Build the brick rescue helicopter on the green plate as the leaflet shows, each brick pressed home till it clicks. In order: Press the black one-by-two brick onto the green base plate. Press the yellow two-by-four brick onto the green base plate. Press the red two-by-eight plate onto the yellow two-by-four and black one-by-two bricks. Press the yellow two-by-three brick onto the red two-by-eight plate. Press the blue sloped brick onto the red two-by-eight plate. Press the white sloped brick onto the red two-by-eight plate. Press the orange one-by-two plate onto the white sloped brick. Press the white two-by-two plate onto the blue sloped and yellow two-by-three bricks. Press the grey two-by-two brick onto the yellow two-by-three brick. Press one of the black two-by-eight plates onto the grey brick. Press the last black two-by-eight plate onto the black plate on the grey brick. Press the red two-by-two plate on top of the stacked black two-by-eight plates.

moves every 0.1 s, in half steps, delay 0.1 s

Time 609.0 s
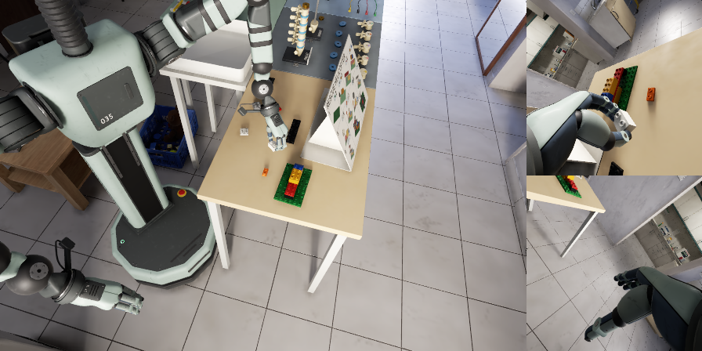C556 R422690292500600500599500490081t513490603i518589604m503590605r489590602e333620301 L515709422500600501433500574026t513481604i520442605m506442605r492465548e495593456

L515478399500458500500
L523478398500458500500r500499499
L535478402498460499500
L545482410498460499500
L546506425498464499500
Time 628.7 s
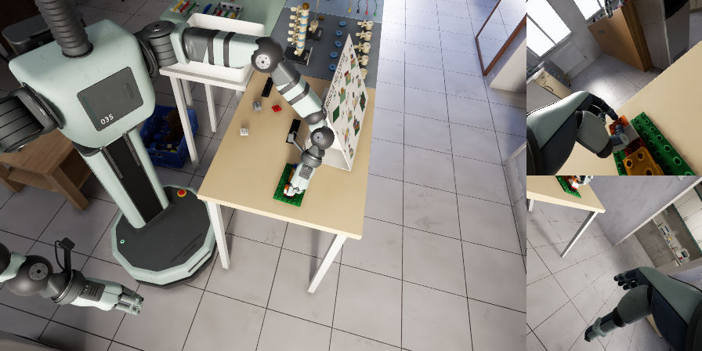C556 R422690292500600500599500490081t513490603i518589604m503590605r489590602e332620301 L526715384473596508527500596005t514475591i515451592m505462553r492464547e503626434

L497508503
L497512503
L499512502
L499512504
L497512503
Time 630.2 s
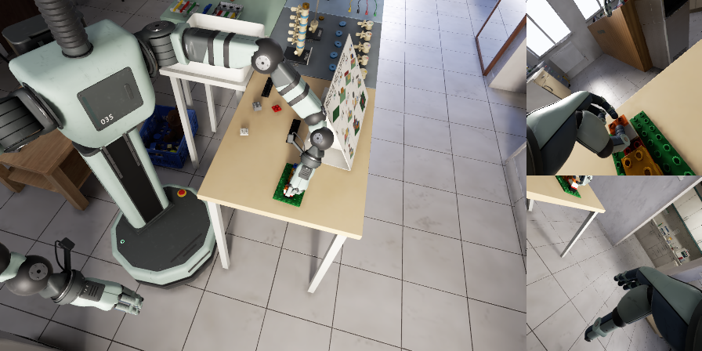C556 R422690292500600500599500490081t513490603i518589604m503590605r489590602e332620301 L526715384473596508527500596008t515477591i516449592m505462553r492464547e503625434

L472466490499492497500t499503500i498494500m500501507r500502505
L451462483498484493500t499505500i498493499m500501506r500501505
L446460504498474489500t498509501i498491499m500500504r500500504
L454460535498466487500t498510501i498489500
L479464565500466487500i499492500
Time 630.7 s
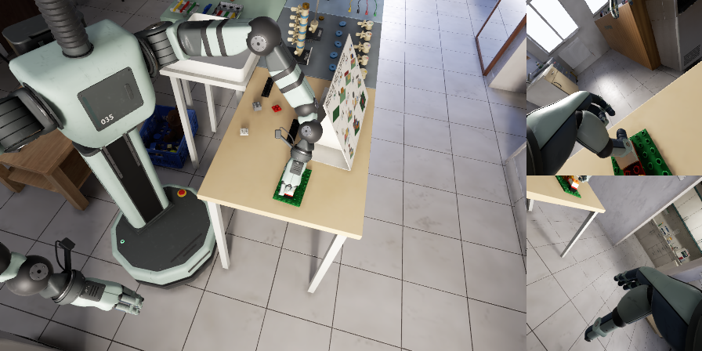C556 R422690292500600500599500490081t513490603i518589604m503590605r489590602e332620301 L517706383478598502512500599021t513485591i514438591m505464561r492466554e498602434

L508470586500470487500t499503499m500500501r500500501
L524476593500474489500t500500499
L530476595501476492500
L530476594501476492500
L529474593501476490500
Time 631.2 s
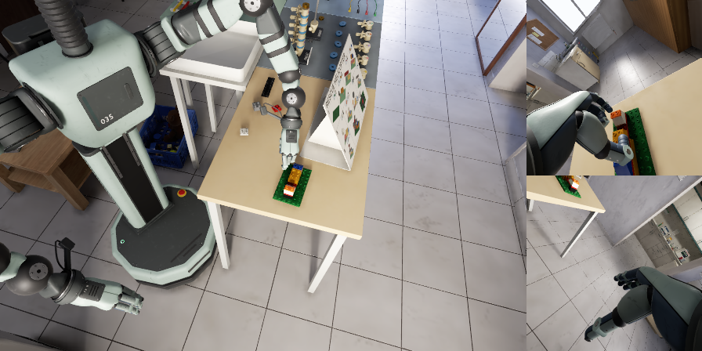C556 R422690292500600500600500490081t513490603i518589604m503590605r489590602e332620301 L521698406489599498485500599029t512489591i513432591m505464562r492466555e494590450

L529474591503476491500
L528476588503478491500
L527478584503478492500
L524480576503480492500
L516486557504486495500
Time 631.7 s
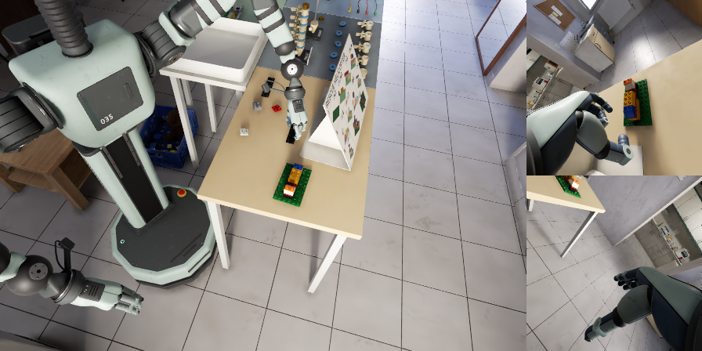C556 R422690292500600500599500490081t513490603i518589604m503590605r489590602e332620301 L529692430497600499464500593029t513489590i513432591m505464562r492466555e489585462

L511490536503490497500
L505494517
hold
hold
hold
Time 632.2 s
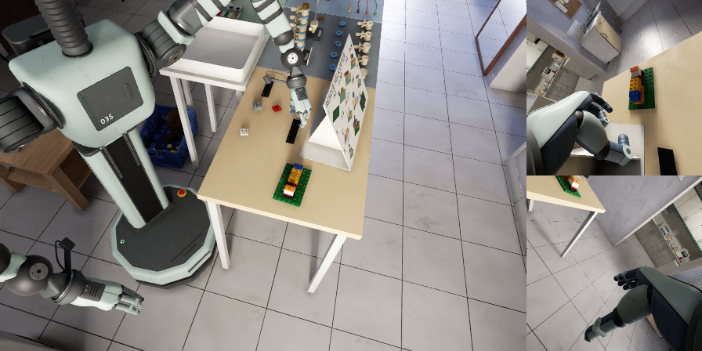C556 R422690292500600500599500490081t513490603i518589604m503590605r489590602e332620301 L532690437500600501458499591029t513489590i513432591m505464562r492466555e488584464

hold
B500500505
B501499518
B501498536
B502498550
B502498559
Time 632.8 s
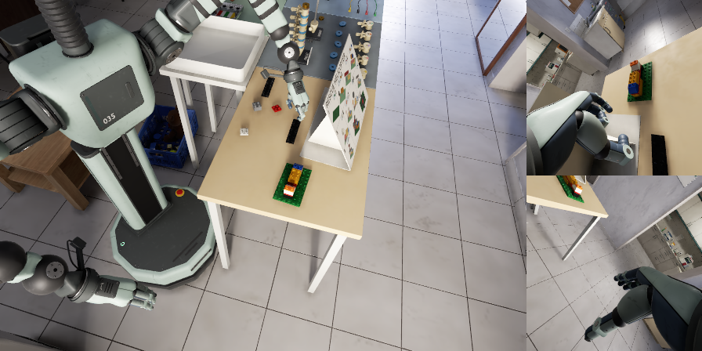C556 R434690295500600500600500500081t513490603i518589604m503590605r489590602e344620296 L529690450500600501450499587029t513489590i513432591m505464562r492466555e483584473

B502497561
B502497556
B501498542
B501499526
hold
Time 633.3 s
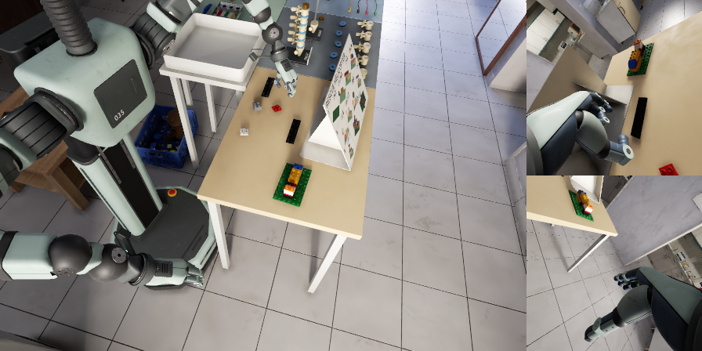C556 R456690305500600500598500518081t513490603i518589604m503590605r489590602e367620290 L522690475499600500435499576029t513489590i513432591m505464562r492466555e472584488

hold
hold
hold
hold
L485510495500506500500
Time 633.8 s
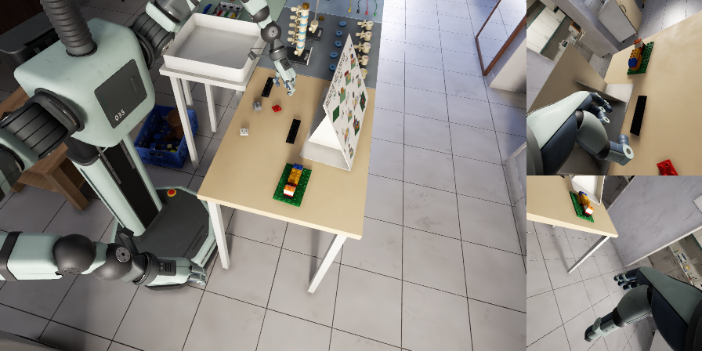C556 R456690305500600500598500518081t513490603i518589604m503590605r489590602e367620290 L522690474499600501435499576029t513489590i513432591m505464562r492466555e472584488

L471522487502516501500
L452538479503526503500
L438552472503534503500
L428558468504536501500
L428560468506538502500
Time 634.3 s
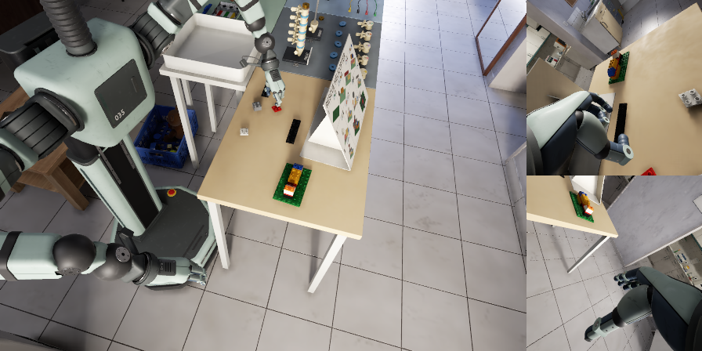C556 R456690305500600500598500518081t513490603i518589604m503590605r489590602e367620290 L508702468498600504456496590029t513489590i513432591m505464562r492466555e477589486

L428558468506538502500
L427558468506538502500
L432554470504536501500
L442548473504532501500
L458534481504522501500
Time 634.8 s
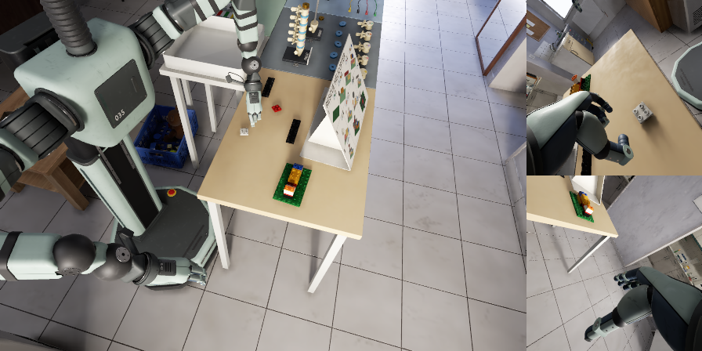C556 R456690305500600500598500518081t513490603i518589604m503590605r489590602e367620290 L490717460499600509489491599029t513489590i513432591m505464562r492466555e486599481

L472522490502514501500
L485510495
hold
L497498501500500500500
hold
hold
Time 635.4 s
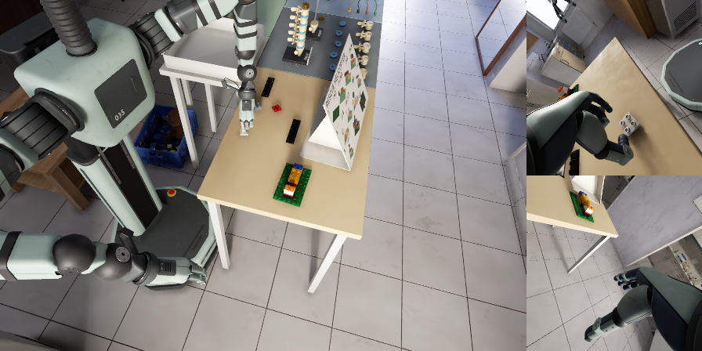C556 R456690305500600500598500518081t513490603i518589604m503590605r489590602e367620290 L486720458499599510495490599029t513489590i513432591m505464562r492466555e487602479

hold
hold
L499500502
L501500503
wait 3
L498504499
L499516497500498500500
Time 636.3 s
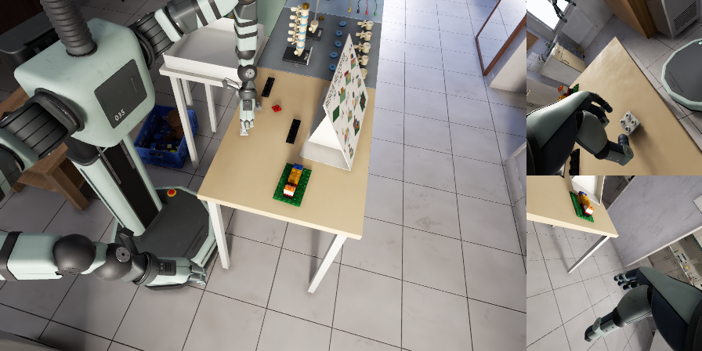C556 R456690305500600500598500518081t513490603i518589604m503590605r489590602e367620290 L486721458499599510495490599029t513489590i513432591m505464562r492466555e487602479

L499526497500496500500
L499534497500494500500
L499532497
L498520499
L498508499
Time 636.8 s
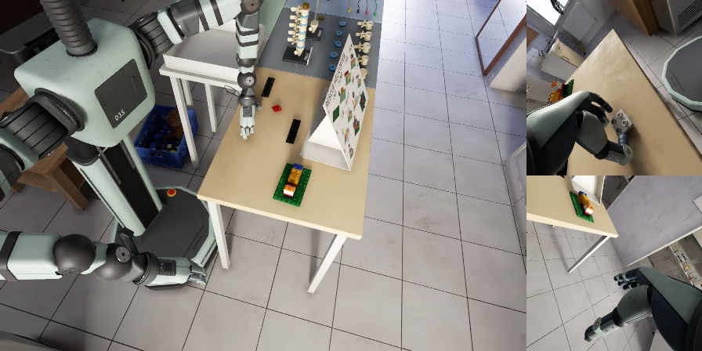C556 R456690305500600500598500518081t513490603i518589604m503590605r489590602e367620290 L486728458499599510492490599029t513489590i513432591m505464562r492466555e490610480

hold
L497500501
hold
L499500502t501497500i500503500
Lt501495500i500505500
hold
Lt501496500i501505500
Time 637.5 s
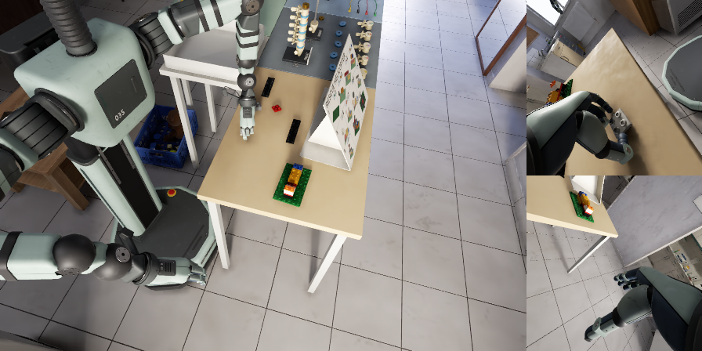C556 R456690305500600500598500518081t513490603i518589604m503590605r489590602e367620290 L486728458499599510492490599024t513486591i513435591m505464562r492466555e490610480

Li500505500
Li500505500
Lt500499500i501505500
Lt500498500i501505500
Lt500496500i501505500
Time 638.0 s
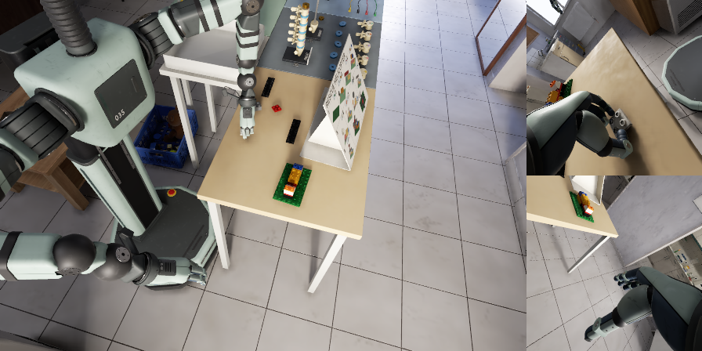C556 R456690305500600500598500518081t513490603i518589604m503590605r489590602e367620290 L486729458499599510492490599017t514483591i514442591m505464562r492466555e490611480

Lt500499500i500501500
Lt500496499i500503499m500500499r500500499
L497502501t500493498i500506497m500500497r500500497
Li501507497
Lm500500497
Lm500500497r500500498
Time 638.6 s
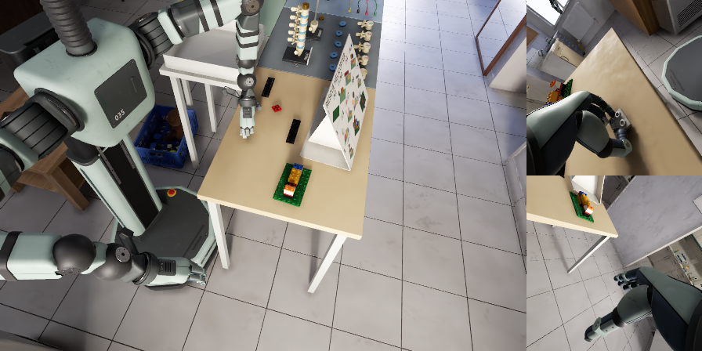C556 R456690305500600500598500518081t513490603i518589604m503590605r489590602e367620290 L486728458499599510492490599016t514482591i514443592m505464559r492466553e490610480

Lr500500498
Lm500500497r500500498
hold
Lm500500497r500500498
L499492502
L500482500
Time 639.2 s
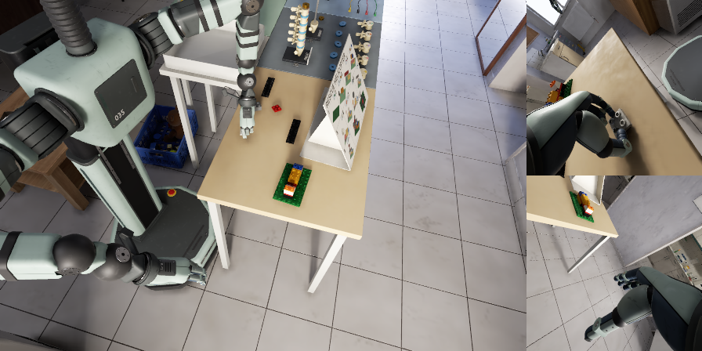C556 R456690305500600500598500518081t513490603i518589604m503590605r489590602e367620290 L486728458499599510492489599016t514482591i514443592m505463555r492466549e490610480

L508470488500492500500m500499498r500499498
L526462469500480500500
L545462452500468500500
L556468437500460500500
L563472429500456500500t500493497r499499499
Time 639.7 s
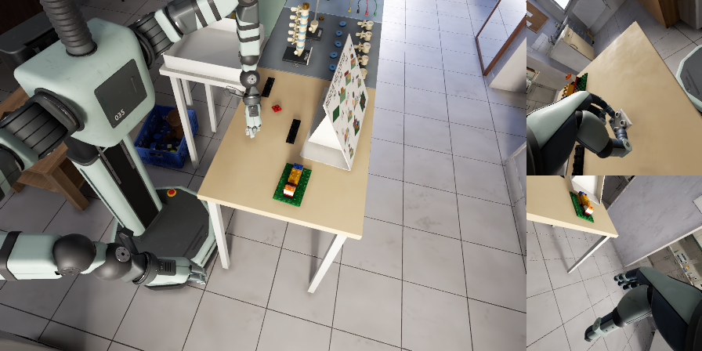C556 R456690305500600500598500518081t513490603i518589604m503590605r489590602e367620290 L495719448496599510471489595017t514482592i514443592m505463553r492465548e488601474

L566472428501454498500
L565474430501452498500
L565474430500452500500
L565472430498454499500
L565472430499454497500
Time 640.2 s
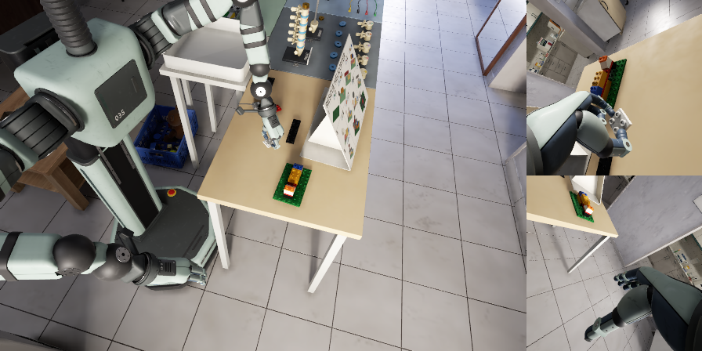C556 R456690305500600500598500518081t513490603i518589604m503590605r489590602e367620290 L514712428493599508433489574017t514482591i514442592m505462553r491464547e487595458

L565474430501452498500
L565474430500452500500
L562482433500454500500
L556498437499458497500
L541514455499468497500
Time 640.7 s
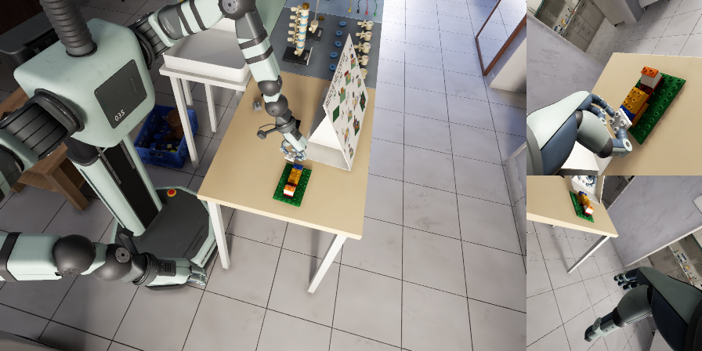C556 R456690305500600500598500518081t513490603i518589604m503590605r489590602e367620290 L531708408490599504409489539017t514482591i514442592m505462553r491464547e484596439

L520524480498484499500
L505522498
L499510502
hold
hold
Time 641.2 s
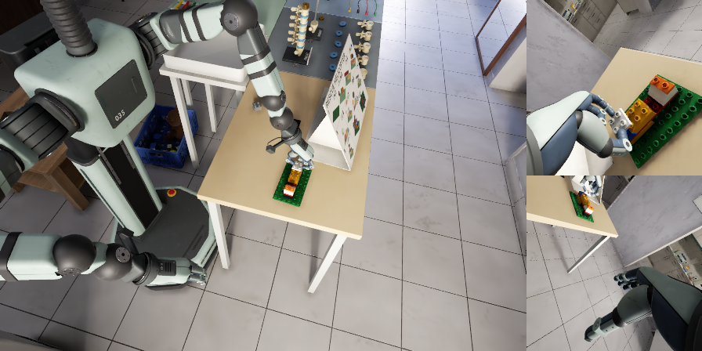C556 R456690305500600500598500518081t513490603i518589604m503590605r489590602e367620290 L534712405490599503406490533017t514482591i514442592m505462553r491464547e486601436

hold
hold
L501500504500498500500
hold
L499498502500500500500
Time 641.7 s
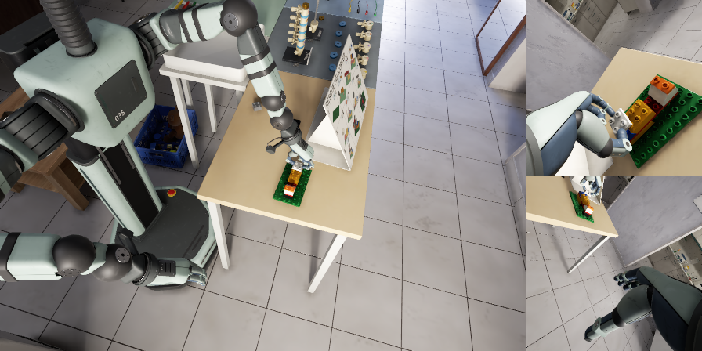C556 R456690305500600500598500518081t513490603i518589604m503590605r489590602e367620290 L534712405490599503406490532017t514482591i514442592m505462553r491464547e486601436

L499500504502498501500
L498504506504494501500
L498508506506494502500
L499510504
L499508502
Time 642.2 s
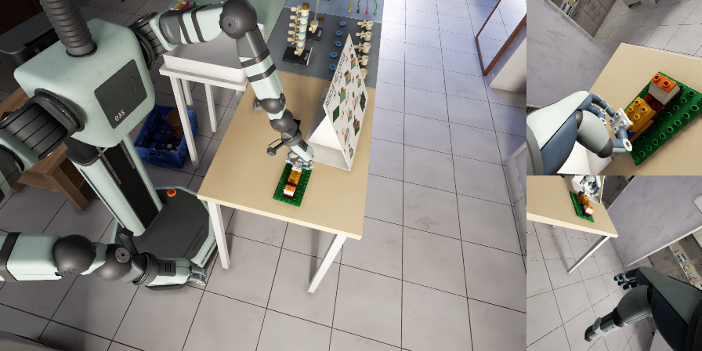C556 R456690305500600500598500518081t513490603i518589604m503590605r489590602e367620290 L534714406489599506405488529017t514482591i514442592m505462553r491464547e485602434

hold
hold
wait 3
L497500503
L497500503498502499500
L497500501
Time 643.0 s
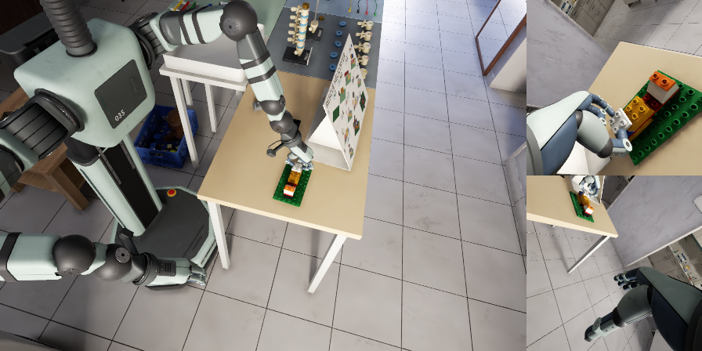C556 R456690305500600500598500518081t513490603i518589604m503590605r489590602e367620290 L534714406489599506405488529017t514482591i514442592m505462553r491464547e486603434

L499502502
L499504502
L499504502
hold
hold
hold
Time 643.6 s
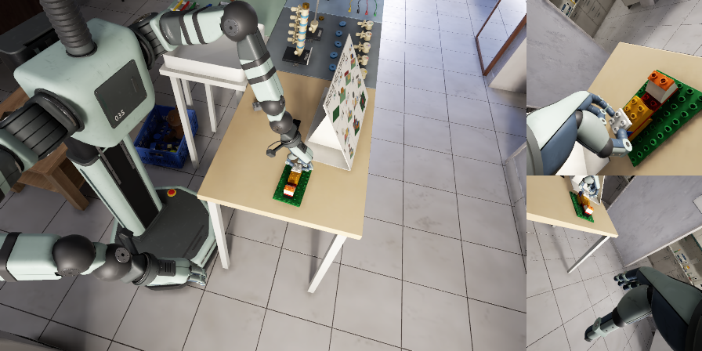C556 R456690305500600500598500518081t513490603i518589604m503590605r489590602e367620290 L534715406489599505405488530017t514482591i514442592m505462553r491464547e486603434

L499504502t501489495i502511496r500500501
L499508502t502485493i503514493
L499512504
L497514501r500499500
L497516501
L497516501
L497518501
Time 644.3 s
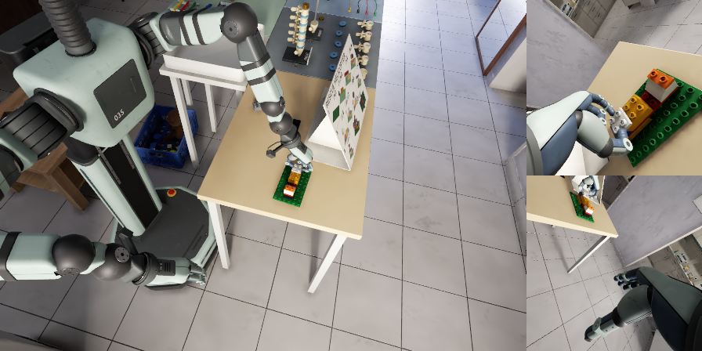C556 R455690305500600500598500518081t513490603i518589604m503590605r489590602e367620290 L534716406490599505405489529017t515482591i515442591m505462553r491463547e486605434

L497522501
hold
Lt501486496
hold
hold
L499510504502500501500t500493498i500508497
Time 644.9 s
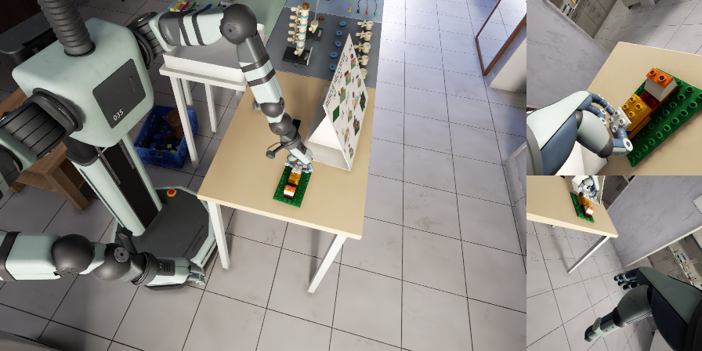C556 R455690305501600500598499518081t513490603i518589604m503590605r489590602e368619290 L534717405490599505405489530017t514482590i515442591m505462553r491463547e487605434

L497502503t500499500i500501500
L497500503t500501500i500499500
hold
Lt500502500i500499500
L497498503t500502500i500498500
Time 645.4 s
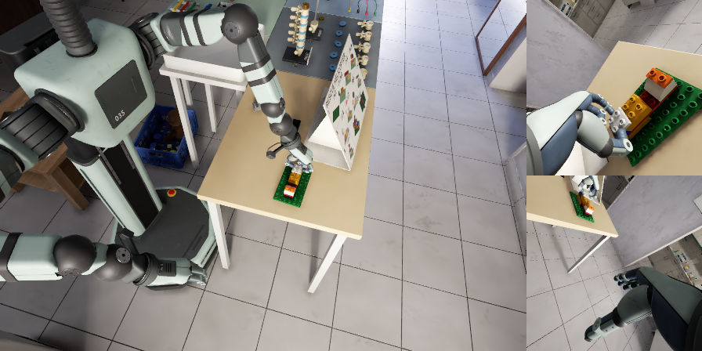C556 R456690305500600500598500518081t513490603i518589604m503590605r489590602e367620290 L534717405490599506405488529018t514482590i515440591m505462553r491463547e486605433

L499488504t500505500i500495500
L498474506t500504500
L492460516496500494500t499502500i499496500m500501503r500501503
L487450529492500487500m500500505r500501504
L487460531493500485500i498499500m500500506r500501504
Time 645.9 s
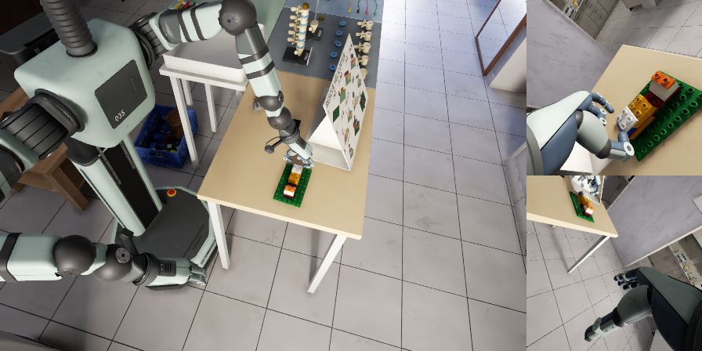C556 R456690305500600500598500518081t513490603i518589604m503590605r489590602e367620290 L533709408495600503405494530024t514486590i515435591m505463555r491464549e484597437

L489476526493500489500m500500505r500501504
L493490514496500494500m500500505r501501504
hold
Lr500501502
Lm500500501
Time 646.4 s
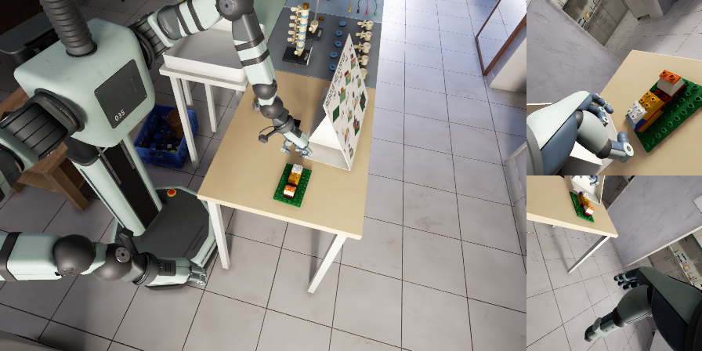C556 R456690305500600500598500518081t513490603i518589604m503590605r489590602e367620290 L531706411500600500405500530025t513486590i513435591m505463562r492466555e483594440

hold
Lt500502504i500497505m500501504
Lt502507510i501490511m499498518
Lt501515513i503482513m499479536
Lt501521510i504481508m500459538
Lt500518505i505487503m501450526
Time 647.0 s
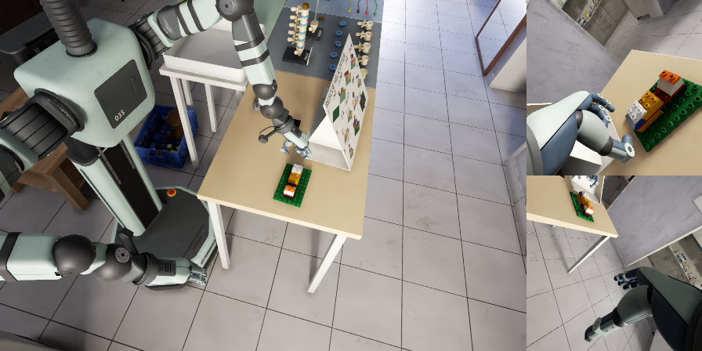C556 R456690305500600500598500518081t513490603i518589604m503590605r489590602e367620290 L531706411500600500405500530045t515496601i514420604m504456588r491466555e483594440

Lt498510500i505494500m501468509
Lt498504499i503498500m501480501
hold
L498498506t499497501i500504501m500502500
L491490518500504500500t500494501i500507501m500509500
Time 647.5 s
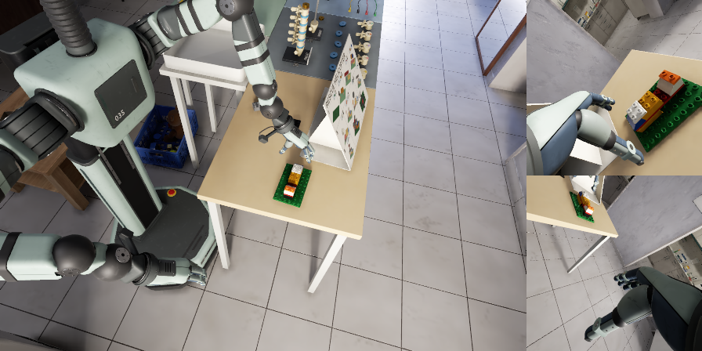C556 R456690305500600500598500518081t513490603i518589604m503590605r489590602e367620290 L531706411500600500405500530080t513510603i520411604m505411606r491466555e483594440

L485482535500512500500t500490501i500510501m500511500
L475490563498522499500t500489501i500510500m500510500
L464506589497530501500t500489500i500511500m500510500e511494593
L461514599499532502500t500489500i500511500m500510500e512506604
L461516599500534500500i500504500m500505500e506512602
